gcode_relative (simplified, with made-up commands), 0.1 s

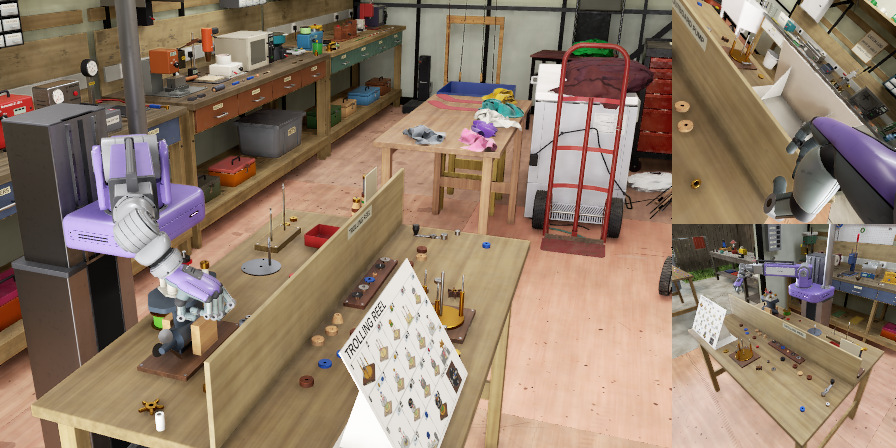R 477 -388 214, 0 1 -100, 94 35 1, 17, tips 17 22 104, 17 73 105, 6 36 87, -8 31 79, -18 32 71. Base. Camera 1161 -1478 907, -33 87 -36, 94 35 0

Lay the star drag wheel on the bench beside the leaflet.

G91 G1 X-15.6 Y-11.8 Z-13.1 A-0.1 B-0.1 C-2.5 S16.9
